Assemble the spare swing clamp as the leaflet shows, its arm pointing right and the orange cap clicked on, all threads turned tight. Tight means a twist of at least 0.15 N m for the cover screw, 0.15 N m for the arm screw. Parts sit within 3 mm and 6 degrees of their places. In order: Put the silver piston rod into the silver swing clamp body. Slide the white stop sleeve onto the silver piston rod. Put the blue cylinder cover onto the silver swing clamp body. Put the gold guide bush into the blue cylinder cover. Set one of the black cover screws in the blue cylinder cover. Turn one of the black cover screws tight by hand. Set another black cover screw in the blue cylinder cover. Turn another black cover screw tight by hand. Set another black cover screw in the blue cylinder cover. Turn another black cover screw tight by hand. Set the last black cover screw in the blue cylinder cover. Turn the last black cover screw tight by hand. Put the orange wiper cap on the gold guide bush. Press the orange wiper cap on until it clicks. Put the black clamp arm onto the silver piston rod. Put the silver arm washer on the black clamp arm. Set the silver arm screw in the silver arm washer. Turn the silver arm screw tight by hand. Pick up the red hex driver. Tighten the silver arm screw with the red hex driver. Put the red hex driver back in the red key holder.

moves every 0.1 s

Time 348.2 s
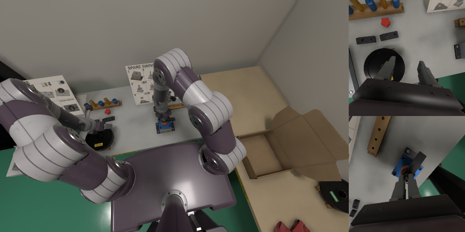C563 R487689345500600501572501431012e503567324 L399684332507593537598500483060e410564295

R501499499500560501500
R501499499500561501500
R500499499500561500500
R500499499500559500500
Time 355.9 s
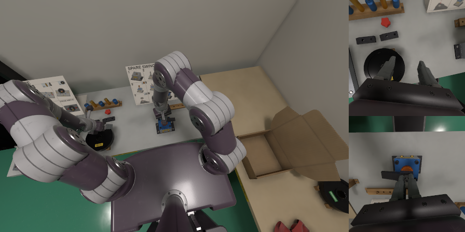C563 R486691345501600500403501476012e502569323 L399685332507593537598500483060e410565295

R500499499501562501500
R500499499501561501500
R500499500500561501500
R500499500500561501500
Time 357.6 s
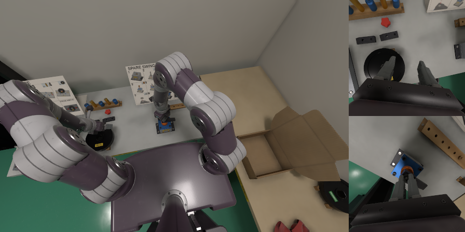C563 R486691345500600501556499583012e503569323 L399685332507593537598500483060e410565295

R501499499500463500507
R501499499500449500500
R501500499500443500500
R501500499500440500500
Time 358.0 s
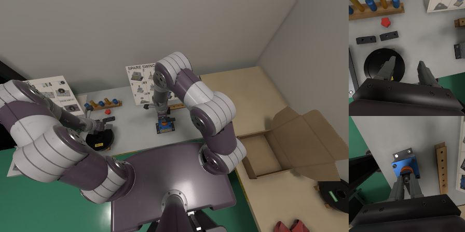C563 R486691345500600501485499599019e503569323 L399685332507593537598500483060e410565295

R501499499500439500500
R502499498499439499500
R502499498499442499500
R501499499500456500500
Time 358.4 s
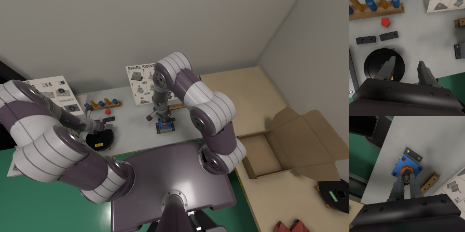C563 R486691345501600501416500554019e503569323 L399685332507593537598500483060e410565295

R501499499500470500500
R501500499500478500500
R501500500500480500500
R502499500500481500500
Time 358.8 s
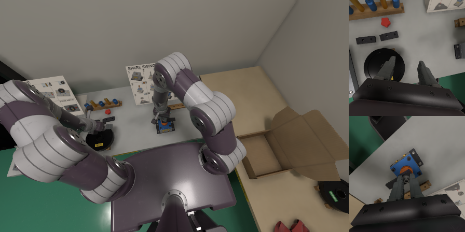C563 R486691345500600501403500523019e503569323 L399685332507593537598500483060e410565295

R502499499500480500500
R501499499500480500500
R501499499500480500500
R501499499500480500500
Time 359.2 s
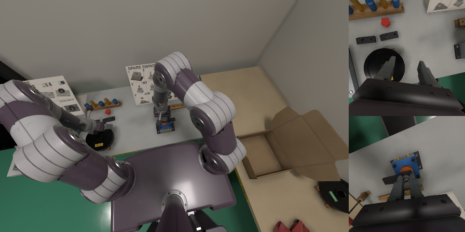C563 R486691345500600501400500494019e503569323 L399685332507593537598500483060e410565295

R501499499500480500500
R501499499500480500500
R502499499499480500500
R502499500499480500500
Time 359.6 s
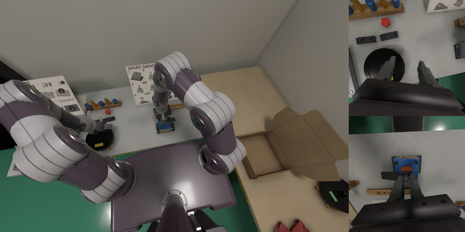C563 R486691344500600501405501468019e503569323 L399685332507593537598500483060e410565295

R501500500500480500500
R501500500500480500500
R501499499500480500500
R501499499500480500500
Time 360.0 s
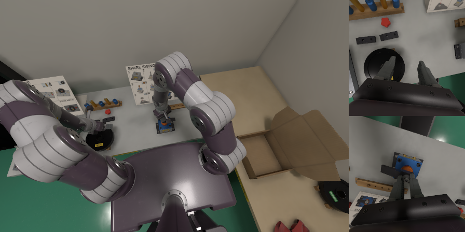C563 R486691345500600500418501442019e503569323 L399685332507593537598500483060e410565295

R501499499500477500500
R502499499500464500500
R502499500500449500500
R501499500500440500500
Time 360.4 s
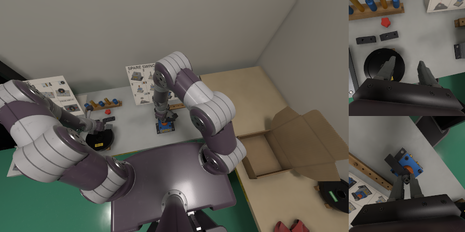C563 R487691345500600501468501405019e503569323 L399685332507593537598500483060e410565295

R501499500500441500500
R501499499500455500500
R501499499500471500500
R501500499500479500500
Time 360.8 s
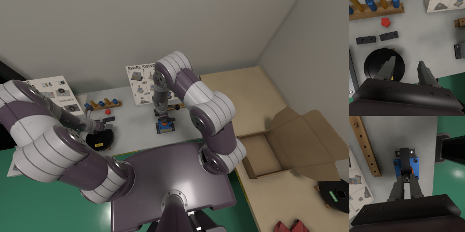C563 R486691345500600501526501404019e503569323 L399685332507593537598500483060e410565295

R502500499500480500500
R502499500500480500500
R501499500500477500500
R501499499500464500500
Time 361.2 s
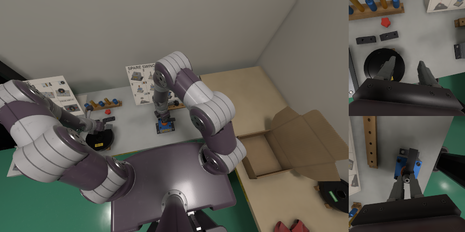C563 R486691345500600501557500418019e503569323 L399685332507593537598500483060e410565295

R501499499500449500500
R501499499500440500500
R501500499500440500500
R501500499499446500500
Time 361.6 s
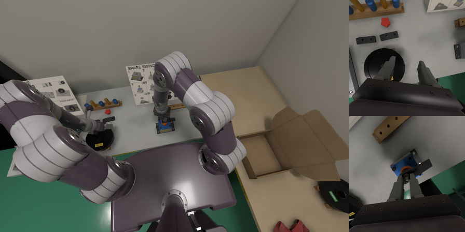C563 R486691345500600501599500486019e503569323 L399685332507593537598500483060e410565295

R501499500500458500481
R501499500500490500500
R501499499500525500500
R501499499500548500500
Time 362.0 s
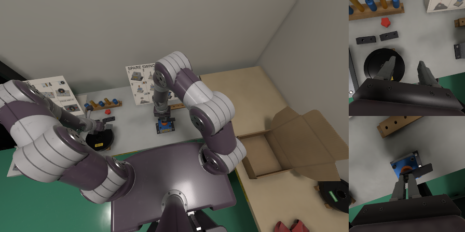C563 R486691345500600500599500486012e503569323 L399685332507593537598500483060e410565295

R501499499501558500500
R501499499501561500500
R501499499501561500500
R501499499500561501500
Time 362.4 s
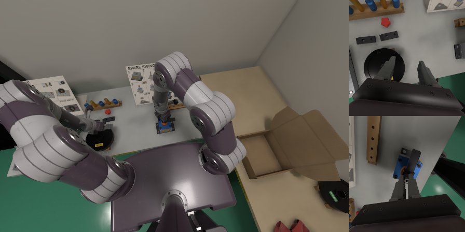C563 R487691345501600501552500415012e503569323 L399685332507593537598500483060e410565295

R501499499500561501500
R501499499500561501500
R501499499501562500500
R500499499501561500500
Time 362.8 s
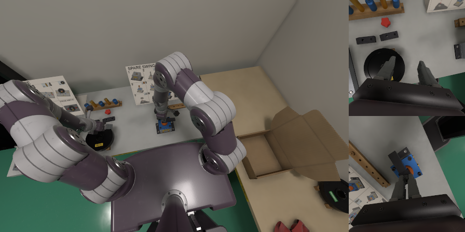C563 R487691345500600501467501406012e503569323 L399685332507593537598500483060e410565295

R500499499500558500500
R501499499500545501500
R501499499500530501500
R500499499500522500500
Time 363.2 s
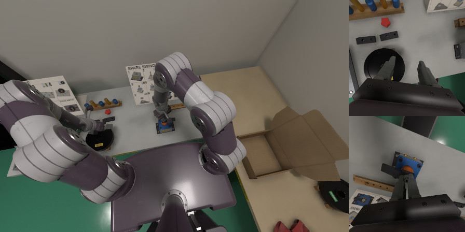C563 R486691345500600500420501440012e503569323 L399685332507593537598500483060e410565295

R500499499500520500500
R501499499501520501500
R501499499501520501500
R500499499500520500500
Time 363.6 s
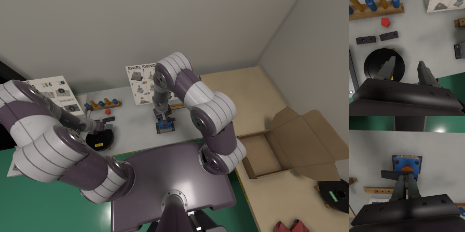C563 R486691345500600501406501466012e503569323 L399685332507593537598500483060e410565295

R500499499500520500500
R501499499500520501500
R501499499500520501500
R500499499500520500500
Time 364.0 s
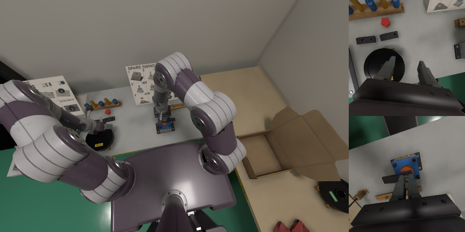C563 R486691345500600500400500495012e503569323 L399685332507593537598500483060e410565295

R500499499500523500500
R501499499501536501500
R500499499501549501500
R500499499500543500500
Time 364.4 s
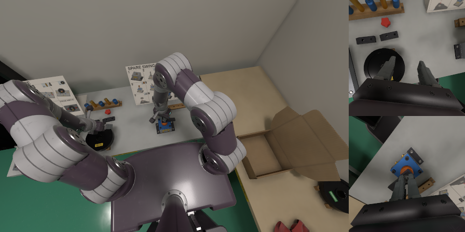C563 R486691345501600501413500548012e503569323 L399685332507593537598500483060e410565295

R500499499500530500500
R501499499500522501500
R501499499500520501500
R501499499500520500500
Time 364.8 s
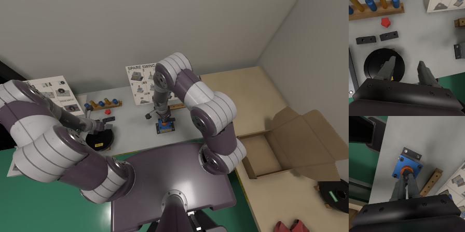C563 R486691345500600500433500574012e503570323 L399685332507593537598500483060e410565295

R500499500501523500500
R501499500501536500500
R501499500501548501500
R501499500501543501500
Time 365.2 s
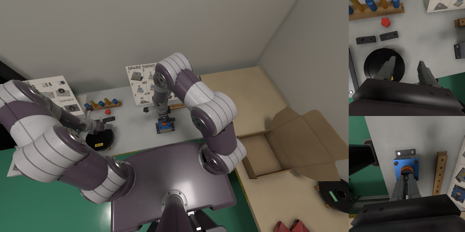C563 R486691345500600501482499598012e503570323 L399685332507593537598500483060e410565295

R500499499500530500500
R500499499500522500500
R501499499500520500500
R501499499501520501500
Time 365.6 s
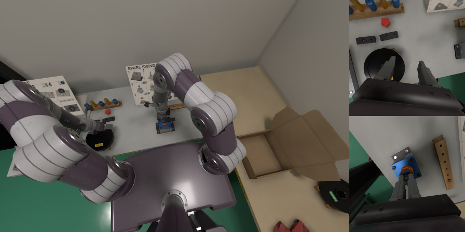C563 R486691345501600500512500599012e503570322 L399685332507593537598500483060e410565295

R501499499501521501500
R501499500500529500500
R501499500500534500510
R501499499500520500507
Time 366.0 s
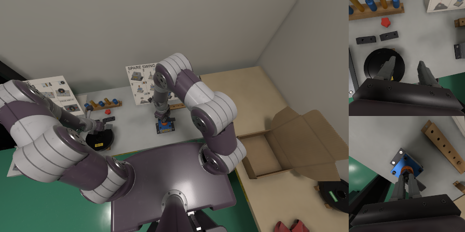C563 R486691345500600501554499584022e503570323 L399685332507593537598500483060e410565295

R501499499500499500500
R501500499500487500500
R501500499500485500500
R501499499500485500500
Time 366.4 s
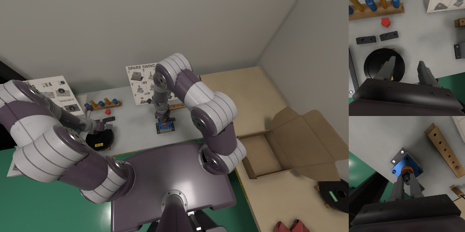C563 R486691345500600500540500592019e503570323 L399685332507593537598500483060e410565295

R501499499500482500500
R501499499500466500500
R501500499500450500500
R501500499500441500500
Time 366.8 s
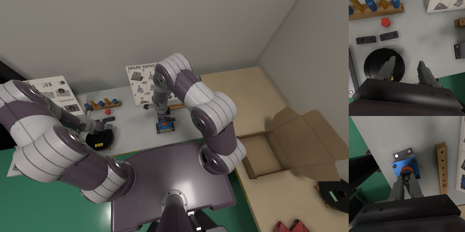C563 R486691345501600501485499599019e503570322 L399685332507593537598500483060e410565295

R502499499500439500500
R502499499499439500500
R502499499499439500500
R501499499499439500500
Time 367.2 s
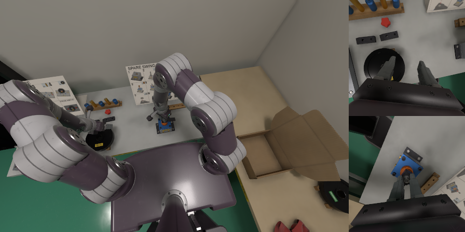C563 R486691345500600501414500551019e503570323 L399685332507593537598500483060e410565295

R501499499500442500500
R501500499500455500500
R502500499500470500500
R502499499500478500500
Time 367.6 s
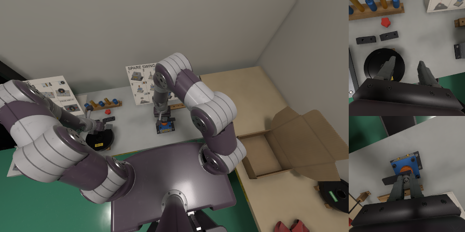C563 R486691345500600501400500494019e503570323 L399685332507593537598500483060e410565295

R502499499500480500500
R501499499500480500500
R501499500500480500500
R501500499500480500500
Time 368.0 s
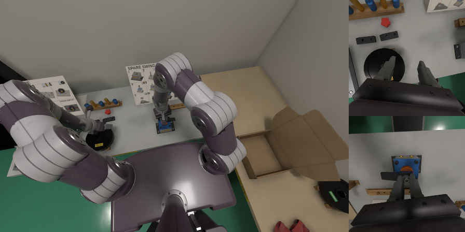C563 R486691345500600501406500465019e503569323 L399685332507593537598500483060e410565295

R501500499500480500500
R501499499500480500500
R502499499500480500500
R502499500500480500500
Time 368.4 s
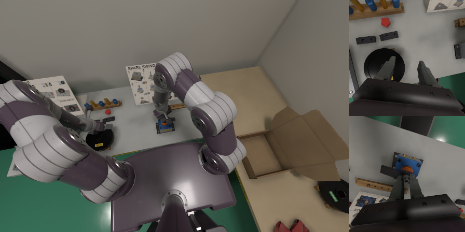C563 R487691345500600501421501439019e503569323 L399685332507593537598500483060e410565295

R501500500500477500500
R501500499500464500500
R501499499500449500500
R502499499500441499500
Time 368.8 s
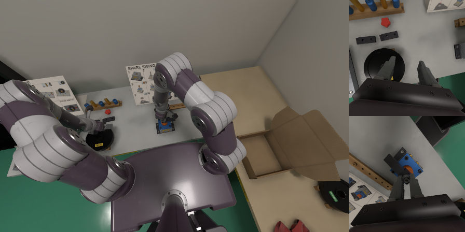C563 R486691345500600501468501405019e503569323 L399685332507593537598500483060e410565295

R502499500500439499500
R501500500500438500500
R501500499499442500500
R501499499500455500500
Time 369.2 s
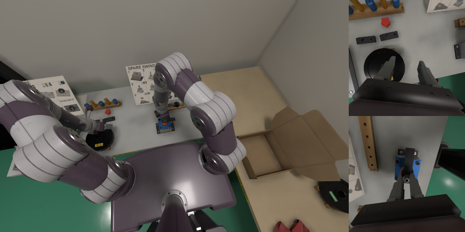C563 R487691345500600500550500414019e503570323 L399685332507593537598500483060e410565295

R501499499500470500500
R501499500500478500500
R501499500500480500500
R501499499500480500500
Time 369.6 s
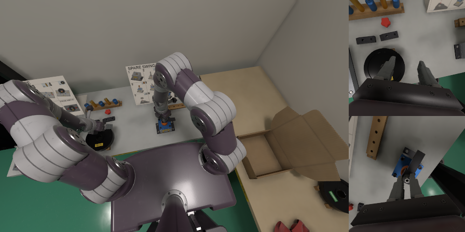C563 R486691345500600501576500435019e503570323 L399685332507593537598500483060e410565295

R501499499500477500500
R501499499500464500500
R501500500500450500500
R501500499500447500500
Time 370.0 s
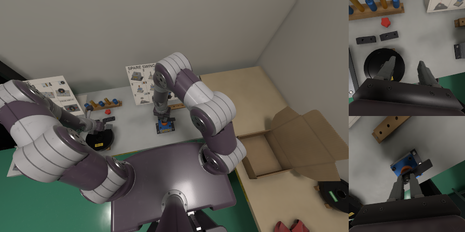C563 R486691345500600501599500487019e503570323 L399685332507593537598500483060e410565295

R501499499500455500500
R501499499500473500500
hold
hold
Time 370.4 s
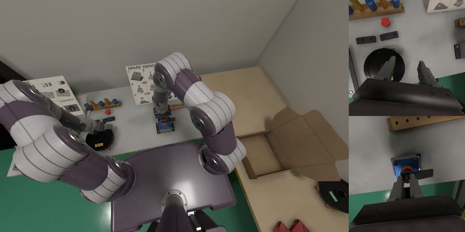C563 R486691345500600501598499520019e503570323 L399685332507593537598500483060e410565295

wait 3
R502500499
hold
hold
R502499500
hold
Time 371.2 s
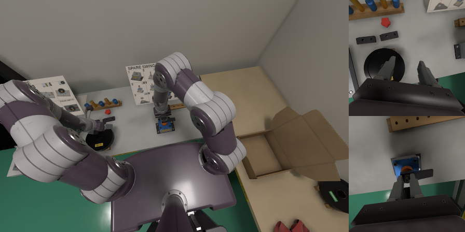C563 R486691345500600501598499519019e503569323 L399685332507593537598500483060e410565295

R502500499500502500481
R501500499500517500500
R501500499500535500500
R501499499500549501500
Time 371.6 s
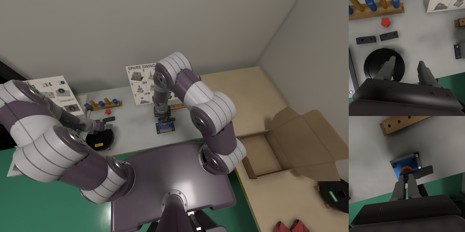C563 R487691345501600501600499495012e503570323 L399685332507593537598500483060e410565295

R502499499501557501500
R502499499501560500500
R501500499500562500500
R501500499500562500500
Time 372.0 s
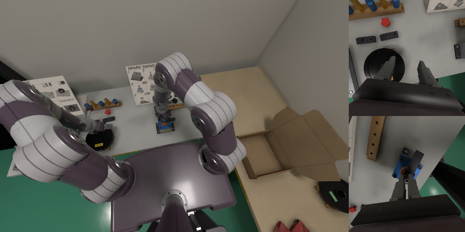C563 R487691345500600501562500421012e503570323 L399685332507593537598500483060e410565295

R501500499500561500500
R501500499500560500500
R501500499501560500500
R501500499501562500500
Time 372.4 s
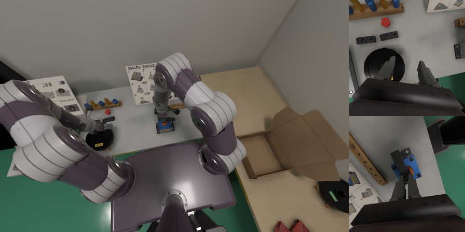C563 R487691345501600500478501402012e503570323 L399685332507593537598500483060e410565295

R501500499501562501500
R501500499501561501500
R501500499500558501500
R501500500500545500500
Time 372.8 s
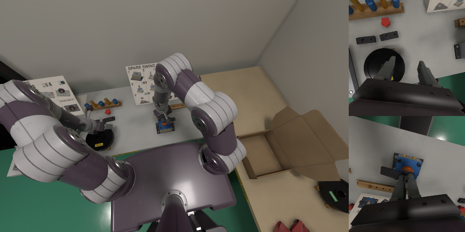C563 R487691345500600501411501454012e504570323 L399685332507593537598500483060e410565295

R501500500500531500500
R501500499500522500500
R501500499501520500500
R501500500501520500500
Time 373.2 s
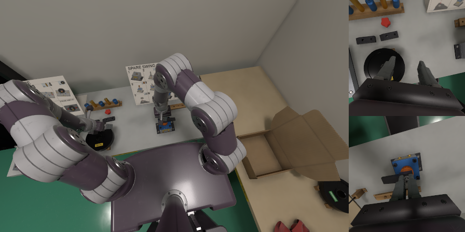C563 R487691345500600501400501491012e503570323 L399685332507593537598500483060e410565295

R501500500500520501500
R501500500500520501500
R501500500500520500500
R501500499501520500500
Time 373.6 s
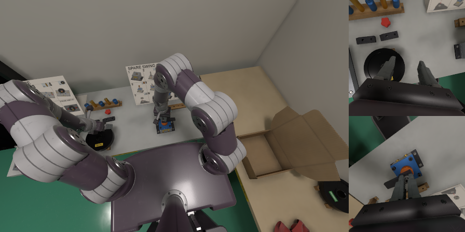C563 R487691345500600500401500517012e504570323 L399685332507593537598500483060e410565295

R501499499500493500500
hold
hold
hold
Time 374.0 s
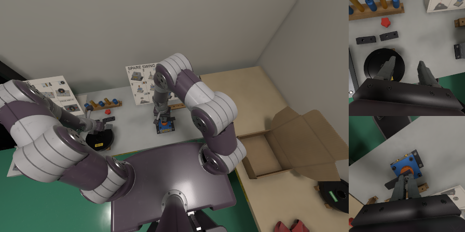C563 R487691345500600500401500515012e504570322 L399685332507593537598500483060e410565295

hold
R501499500501515501500
R501499500501531501500
R501499500500543500500
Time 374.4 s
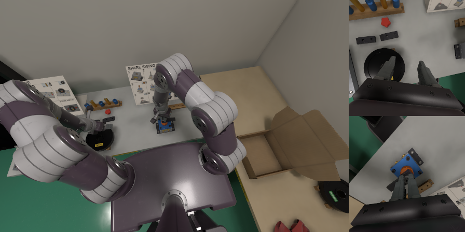C563 R487691345500600501409500542012e504570323 L399685332507593537598500483060e410565295

R501499500500546500500
R501499499500537500500
R501499499500494500500
hold
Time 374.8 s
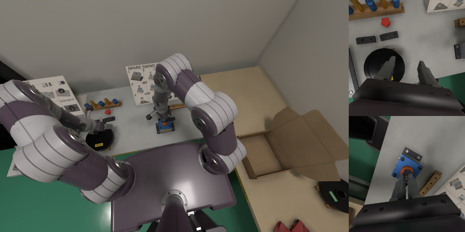C563 R486691345500600500421500561012e504570322 L399685332507593537598500483060e410565295

hold
hold
hold
R501499500500500500510
R501499499500500500508
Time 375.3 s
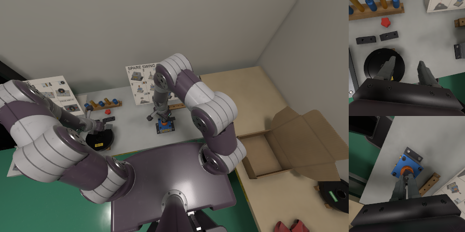C563 R486691345500600500420500560022e504570323 L399685332507593537598500483060e410565295

hold
hold
hold
R502494500
R504486501500499500522
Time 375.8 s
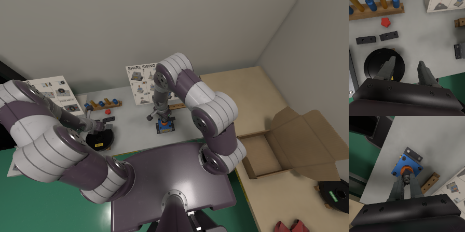C563 R487690345500600500420500560021e504569322 L399685332507593537598500483060e410565295

R515479505500496500500
R527475510500492500500
R539477516500487500500
R546483520500485500500
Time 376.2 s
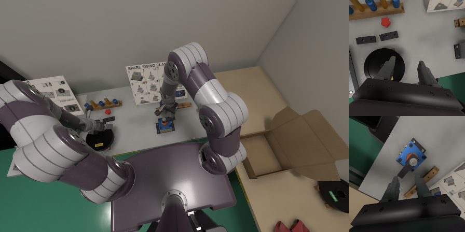C563 R499681350500600500412500548042e513562322 L399685332507593537598500483060e410565295

R550489521500484500500
R551493521500483500500
R551494522500483499500
R552495522500483499500
